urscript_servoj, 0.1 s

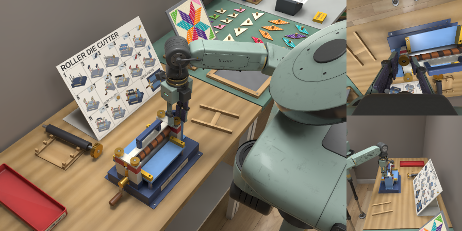R joints 88 112 -67 122 -59 97 52, 562 -121 181, 0 0 -100, 21 98 0, 33. Torso joints 602. Base. Camera 59 607 1022, 42 -60 -68, -81 -58 1
servoj([1.5323, 1.9467, -1.1637, 2.1253, -1.0359, 1.6895, 0.9132])
rq_move(186)
set_torso([0.602])
set_base([0.000, 0.000, 0.0000])

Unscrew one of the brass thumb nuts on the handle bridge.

servoj([1.5365, 1.9553, -1.1690, 2.1276, -1.0330, 1.6795, 1.4200])
set_torso([0.603])
